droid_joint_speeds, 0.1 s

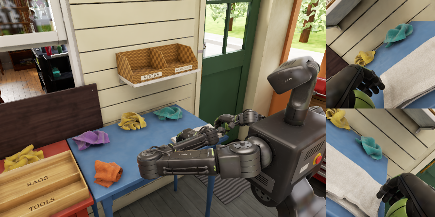R joints 45 32 -60 140 5 -105 67, 421 -94 840, 33 1 -94, 94 1 33, 40, tips 15 19 124, 21 74 125, 4 74 125, -12 75 121, -28 76 109. L joints 74 50 -90 143 17 -94 91, 423 142 841, 34 1 -94, -94 -1 -34, 40, tips 15 -19 125, 21 -75 126, 4 -75 126, -13 -75 122, -27 -77 110. Torso joints 291. Base. Camera -293 742 1536, 75 -48 -46, -55 -84 -2

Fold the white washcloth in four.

[0.17, -0.06, 0.36, -0.04, 0.72, -0.25, -0.15, 0.58, 0.000, 0.000, 0.000, 0.000, 0.000, 0.000, 0.000, 0.000, 0.000, 0.000, 0.000, 0.000, 0.000, 0.000, 0.000, 0.21, 0.25, 0.31, -0.06, 0.83, 0.41, -0.48, 0.58, 0.000, 0.000, 0.000, 0.000, 0.000, 0.000, 0.000, 0.000, 0.000, 0.000, 0.000, 0.000, 0.000, 0.000, 0.000, 0.003, 0.000, 0.000, 0.00]
